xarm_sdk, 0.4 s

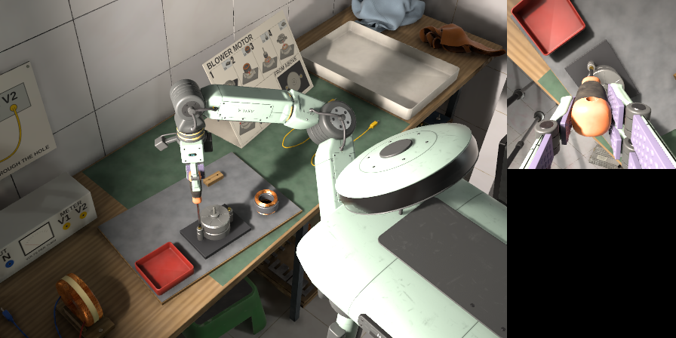R 629 110 1108, 0 -1 -100, 82 -57 0, 31. Base. Camera -247 676 2148, 54 -47 -70, -65 -76 0
arm.set_servo_cartesian([628.9, 110.4, 1108.2, 180.0, 0.4, 55.0])
arm.set_gripper_position(220)
base.move(0.0, 0.0, 0.0)

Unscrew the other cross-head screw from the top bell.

arm.set_servo_cartesian([628.2, 112.4, 1108.7, 180.0, 0.4, -0.6])
arm.set_gripper_position(154)
